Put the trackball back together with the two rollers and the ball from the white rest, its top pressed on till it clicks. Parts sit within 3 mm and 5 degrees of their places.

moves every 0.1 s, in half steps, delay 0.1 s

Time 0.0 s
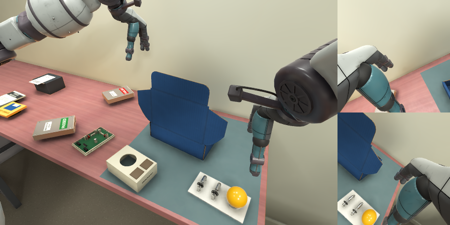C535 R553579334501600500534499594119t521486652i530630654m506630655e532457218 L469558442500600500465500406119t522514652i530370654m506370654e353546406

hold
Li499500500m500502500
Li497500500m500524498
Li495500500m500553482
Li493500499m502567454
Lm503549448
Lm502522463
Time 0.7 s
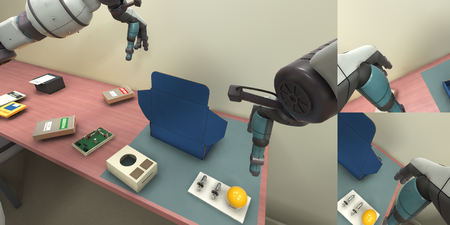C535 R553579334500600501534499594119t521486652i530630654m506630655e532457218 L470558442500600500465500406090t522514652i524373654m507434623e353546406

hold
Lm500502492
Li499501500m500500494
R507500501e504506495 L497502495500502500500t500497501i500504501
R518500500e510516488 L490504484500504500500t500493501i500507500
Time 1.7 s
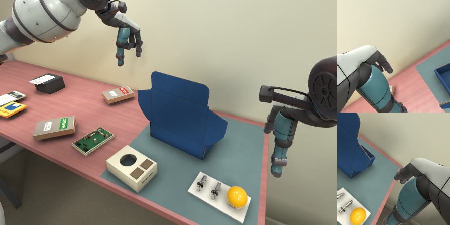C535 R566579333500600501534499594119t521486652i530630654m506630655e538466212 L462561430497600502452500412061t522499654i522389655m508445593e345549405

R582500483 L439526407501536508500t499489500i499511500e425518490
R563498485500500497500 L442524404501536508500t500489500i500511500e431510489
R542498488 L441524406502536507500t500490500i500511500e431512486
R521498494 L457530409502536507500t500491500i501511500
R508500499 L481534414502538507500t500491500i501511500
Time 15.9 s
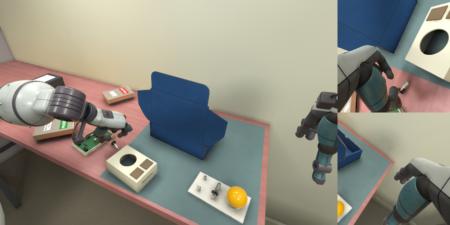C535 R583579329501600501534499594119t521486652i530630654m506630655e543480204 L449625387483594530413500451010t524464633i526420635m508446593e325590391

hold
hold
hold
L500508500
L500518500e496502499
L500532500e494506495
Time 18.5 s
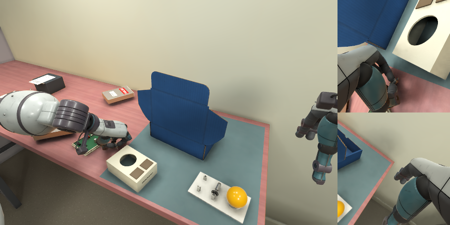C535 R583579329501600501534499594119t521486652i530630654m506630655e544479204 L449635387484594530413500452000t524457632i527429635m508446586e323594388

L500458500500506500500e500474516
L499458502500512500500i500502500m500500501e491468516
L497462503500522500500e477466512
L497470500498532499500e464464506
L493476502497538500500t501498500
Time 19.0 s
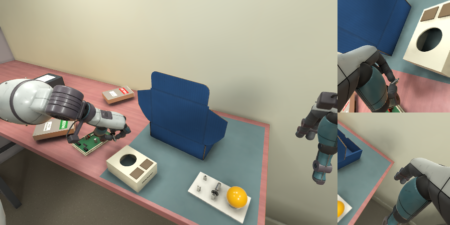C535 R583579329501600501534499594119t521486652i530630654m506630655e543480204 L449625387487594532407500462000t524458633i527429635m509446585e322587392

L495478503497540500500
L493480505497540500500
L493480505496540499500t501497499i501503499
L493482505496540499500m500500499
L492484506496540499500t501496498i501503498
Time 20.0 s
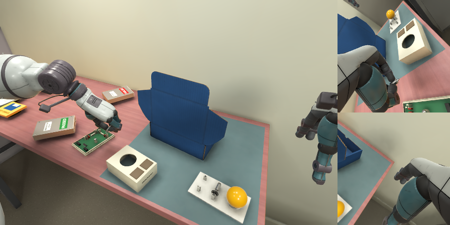C535 R583579329501600501534499594119t521486652i530630654m506630655e543480204 L446616390510595530405500532000t524457633i527430635m509445582e304569393

L487496510497540500500
L485496511497540500500
L487498513497540503500
L488500511497540503500
L488500511499540502500
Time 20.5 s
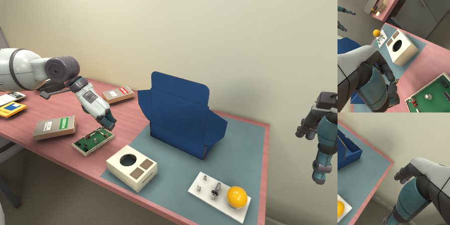C535 R583579329501600501534499594119t521486652i530630654m506630655e543480204 L442615392519595523423500563000t524456633i527430635m509445582e302565393

L488500511499538502500
L487500513499538502500
L488502511497540503500e525498511
L488502511499540504500
L490502512500538503500
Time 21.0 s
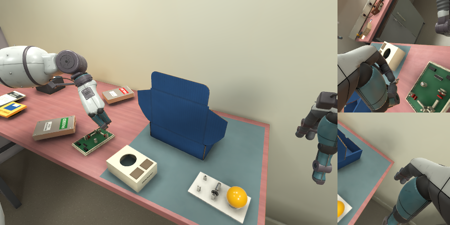C535 R583579329501600501534499594119t521486652i530630654m506630655e543480204 L439615394525596514449500586000t524456633i527430635m509445582e306566394

L490502512500538503500
L490502512500540503500
L490502512499540504500
L488506511499538504500e534494513
L491506511500538503500e535490514
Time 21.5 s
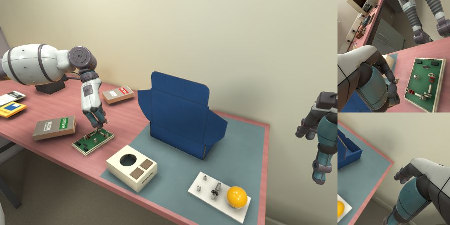C535 R583579329501600500534499594119t521486652i530630654m506630655e543480204 L437616397527596504482500598000t524456633i527430635m509445582e313567397

L491506511502540504500
L491508508502540504500
L492510509502540504500
L494512508500538503500t502497499
L495516506502538504500
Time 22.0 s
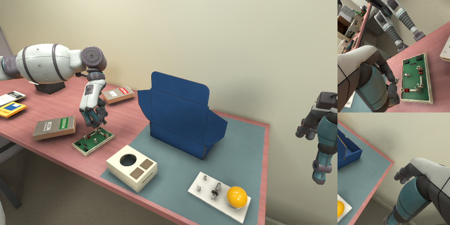C535 R583579329501600500534499594119t521486652i530630654m506630655e543480204 L434618399525597495518500598000t524456633i527430635m509445582e322566399

L495518506502540504500e539494509
L498518506502540504500e538492508
L499520504503540503500e538492508
L499522504503538503500e538476511
L497522503503538503500e537466512
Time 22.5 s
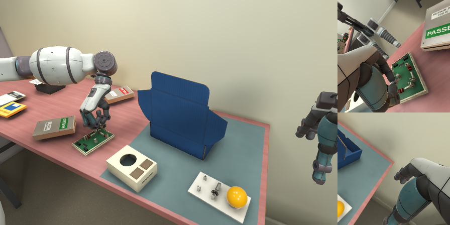C535 R583579329501600500534499594119t521486652i530630654m506630655e543479204 L433623400521597488551500586000t524457634i527430635m509445582e332565402

L499518504502534501500e532462511
L500518500502528501500e528464510
L499512502502520501500e520476507
L499508502502514501500e513490503
Lt501497499i500502500m500500501
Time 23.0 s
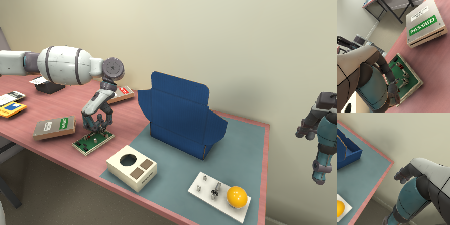C535 R583579329501600500534499594119t521486652i530630654m506630655e543479204 L432627401517597484571500570000t524457634i527430635m509445582e339557404

Lm500500502
hold
Lt501498499m500500502
hold
L500504500502498501500
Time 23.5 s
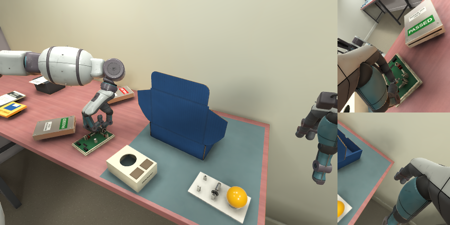C535 R583579329501600501534499594119t521486652i530630654m506630655e543480204 L432627401516597484572500569000t525457634i527429636m509446584e340557404

L500508500502494501500
L500510497500490503500
L498510499500490503500
L500514500500492500500
L500518500500492500500
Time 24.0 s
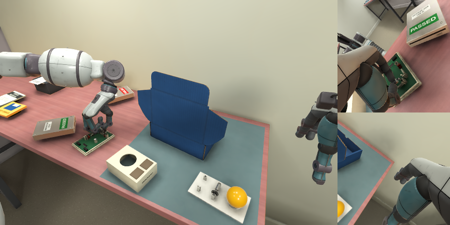C535 R583579329501600501534499594119t521486652i530630654m506630655e543480204 L432630401515598486568500574000t525457634i527429636m509446585e340558404

L501518498
L500514500t500498499
L500508500t500499500i500501500
L500506500t500501500i500499500
hold
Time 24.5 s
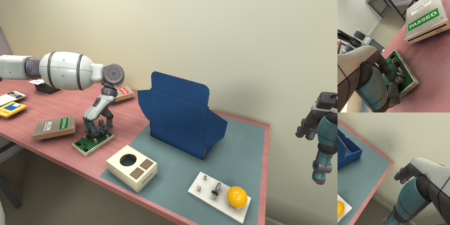C535 R583579329501600501534499594119t521486652i530630654m506630655e543480204 L432633401516598486566500575000t525457634i527429636m509446585e339560403

Lt500501500i500498500
Lt500501500
Lt500504500i499496500
Lt500506500i499494500m500500502
Lm500500505
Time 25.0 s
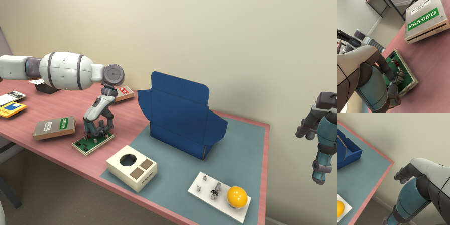C535 R583579329501600501534499594119t521486652i530630654m506630655e543480204 L432633401516598486566500575004t524460634i527426636m509446585e339561403

Lt500501500m500500506
Lt500498500i500500499m500500505
Lm500500503
L500498500m500500502
L500492500
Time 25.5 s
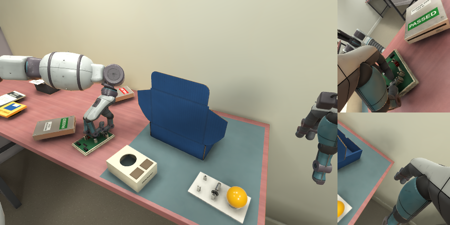C535 R583579329501600501534499594119t521486652i530630654m506630655e543480204 L432633401516598486566500575007t524461634i526422635m509446592e339561403

L500482500
L500466500e495478503
L500454500
L500448500
L498452499
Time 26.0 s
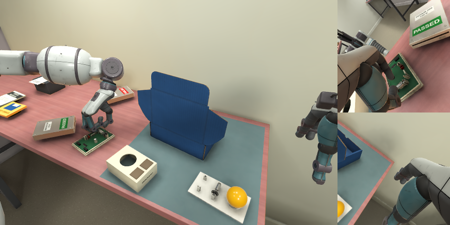C535 R583579329501600501534499594119t521486652i530630654m506630655e543480204 L432626401516598486566500575007t524461633i526422635m509446592e339557404

L500460500
L500474500
L500488500
hold
hold
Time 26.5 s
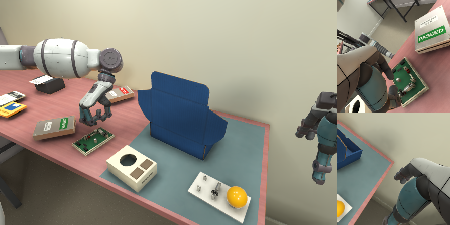C535 R583579329501600501534499594119t521486652i530630654m506630655e543480204 L432618401516598486566500575007t524461633i526422635m509446592e338554404

Li500500501
Lt500504505i499494507
Lt500518516i496479517
Lt499536520i495461518
Lt500540514i497461510
Lt499531504i500471500
Lt498518498
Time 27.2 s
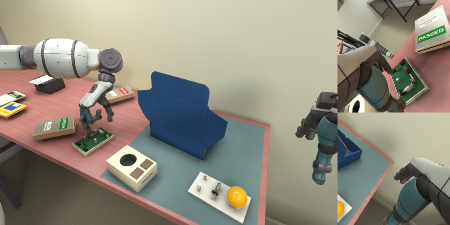C535 R583579329501600501534499594119t521486652i530630654m506630655e543480204 L432618401516598486566500575059t524494654i521384655m509446592e338554404

Lt497510497
Lt498505498
L501500498t499496501i499502501
L506496492500498500500t500491501i500505501e506490502
L514494486500494500500t500488501i500508501
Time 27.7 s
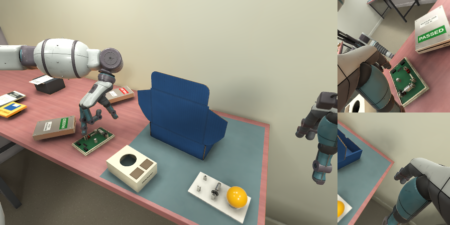C535 R583579329501600501534499594119t521486652i530630654m506630655e543480204 L432618401516598486566500575083t521512652i522372653m509446592e338554404

L526490472497486500500t500488500i500509501
L535490459494480500500t500489500i500510500
L545488446494474500500t500489500i500510500
L551488439493470499500t500489500i500510500e511510499
L557490433493466499500t500489500i500510500e511510499
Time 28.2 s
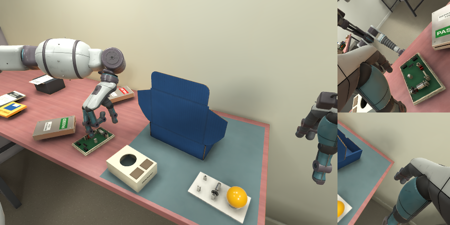C535 R583579329501600500534499594119t521486652i530630654m506630655e543480204 L440616392517598486555502584057t522494653i522387654m509446592e341554405

L557492433491464498500t500489500i500511500e511512499
L558492431491464498500t500490500i500511500
L558492434493464496500t500491500i500511500
L559492432493466496500t500492500i500511500e505520497
L557492433491466495500t500492500i501511500e505516497
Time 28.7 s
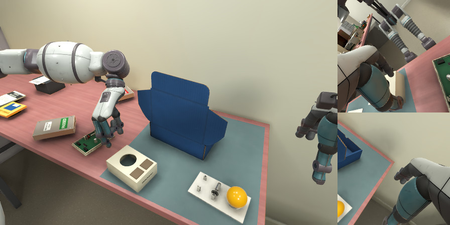C535 R583579329501600500534499594119t521486652i530630654m506630655e543480204 L454614375521597487526507596033t522478653i522403655m509446592e344558404

L558494434491464495500t500491500i501511500e507512498
L560496438492464494500t500491500i501511500
L563496441492464494500t500491500i501509500
L568494447494464492500t501493498i501508498m500500499e518514497
L571496455494464492500t500501500i500500501m500500501e523506498
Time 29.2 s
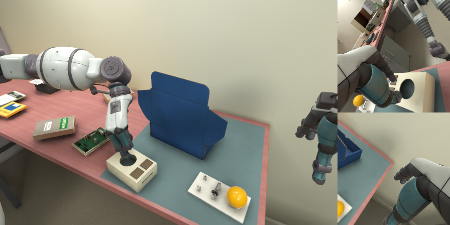C535 R583579329501600500534499594119t521486652i530630654m506630655e543480204 L470612358528595489496513599012t522466653i523420655m509446592e348561404

L575496464494466492500t499500500i500500501e527504499
L580498470494464492500t500498500i500501500m500500501e535504498
L583498476495464493500t502481495i503519494m500500497e538500498
L585498480496464492500t500499500i500501500m500499500e544494498
L586498481496464492500t500497499i500504499m500500499e545488499
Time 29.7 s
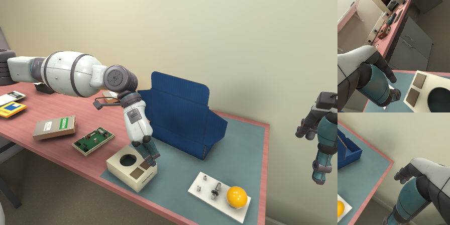C535 R583579329501600500534499594119t521486652i530630654m506630655e543479204 L490611349534594494466519592002t522459652i524427653m509446592e357561403

L588500482498464490500t498508503i498490503m500500502e551482498
L588502482498464490500e557472498
L587502484498464490500m500500501
L585504483499464492500t500501500
L585506483499466492500
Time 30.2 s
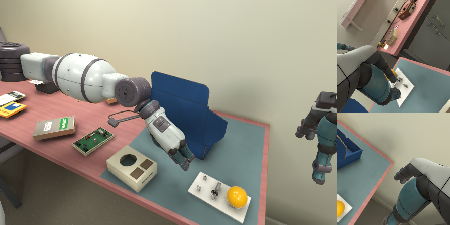C535 R583579329501600500534499594119t521486652i530630654m506630655e543480204 L512611344540592503440524576006t521461653i523423655m509446593e371555403

L584510481499468492500
L574518484499470492500
L560522488501474493500
L542520493502482494500
L525516498502488494500
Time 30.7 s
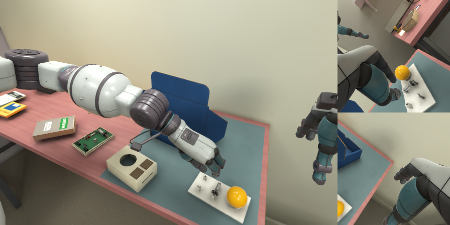C535 R583579329501600500534499594119t521486652i530630654m506630655e543480204 L532614340542590513423528558007t521461653i523423655m509446593e387562397

L511510499
L504506501501498498500
L502500501
hold
L500502500
L501512498
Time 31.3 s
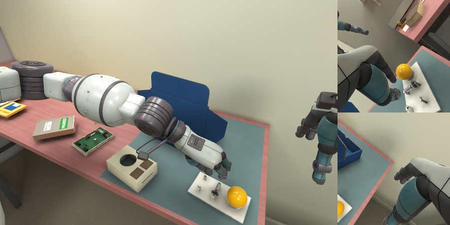C535 R583579329501600501534499594119t521486652i530630654m506630655e543480204 L536616340544589516421529554007t521461653i523423655m509446593e389569395

L505524497
L509538492
L512546492
L511544491e512524486
L508536494
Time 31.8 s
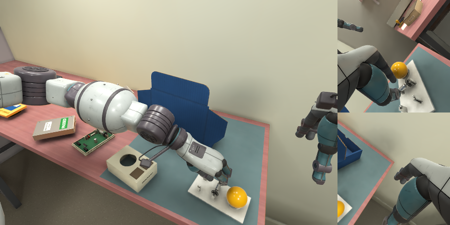C535 R583579329501600501534499594119t521486652i530630654m506630655e543480204 L537623338544589516421529554007t521461653i523423655m509446593e390574393

L505522497
L503518497t500499500i500502500
L504508498t500495500i500505500
L503506500
Li501505500
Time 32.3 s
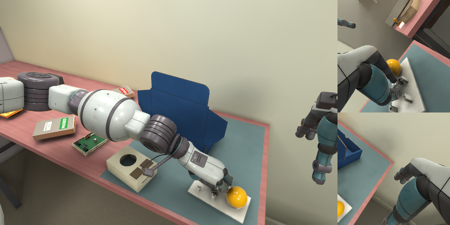C535 R583579329501600501534499594119t521486652i530630654m506630655e543479204 L539629337544589516421530554004t521460653i524425655m509446593e392577391

L500502500t501496500i501506500
Lt501498499i501503499m500500499
Lt501496499i501505498m500500496
hold
Lt501495499m500500496
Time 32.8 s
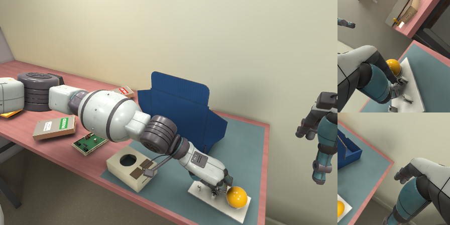C535 R583579329501600501534499594119t521486652i530630654m506630655e543479204 L539629337544589516421530554000t521457653i524428655m509445592e392577391

L500500500i501506499m500500496
L499492502t501496499i501505499m500500496
L499484502m500500497
L495472503
L491462505
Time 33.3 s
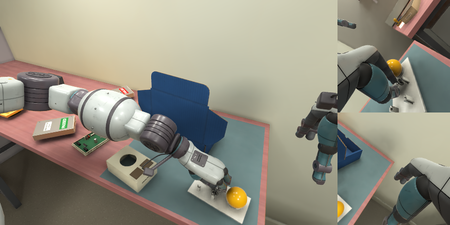C535 R583579329501600501534499594119t521486652i530630654m506630655e543479204 L539628337544589516421529554000t521456653i525428655m509445586e392576391

L480454512502500501500
L465450520
L440458534503500505500e448448534
L419470544504500508500e429444537
L405480551505500509500e417444537
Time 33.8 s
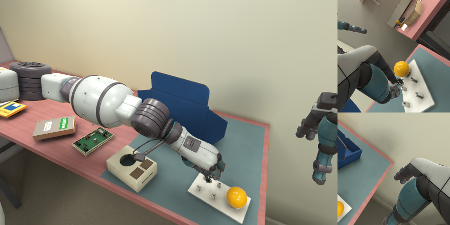C535 R584579329501600501534499594119t521486652i530630654m506630655e543480204 L531617342542589517421527554000t521457653i525428655m509445585e385568396

L399486551505500509500e411446532
L398490553507502511500t501495499i500505498
L398492553507502511500i500506498m500500499
L398496553507500511500t501494498m500500498
L398496553504500511500e407452511
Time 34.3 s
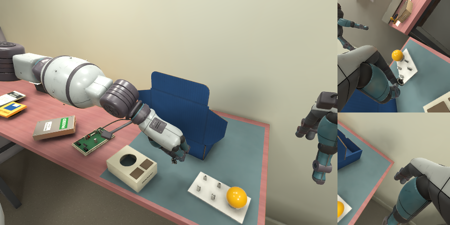C535 R583579329501600501534499594119t521486652i530630654m506630655e543480204 L506614355536591522419518556000t521457653i524429655m509445585e362555404

L398498553504500511500m500500498e408448507
L398498553507500511500t501494499e407448503
L398502553507500511500
R500500500 L398502553505500512500
L398502553505500512500
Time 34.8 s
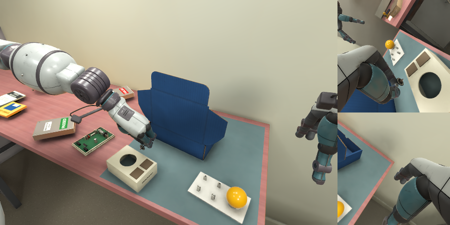C535 R583579329501600501534499594119t521486652i530630654m506630655e543480204 L479613369529592527418509556000t521457653i524429655m509445582e337544405

L398504553505500512500e409462484
L398506553507500511500e410466479
L400506554507500511500e411474475
L400508554507500511500e412482471
L398510556505500512500e415486468
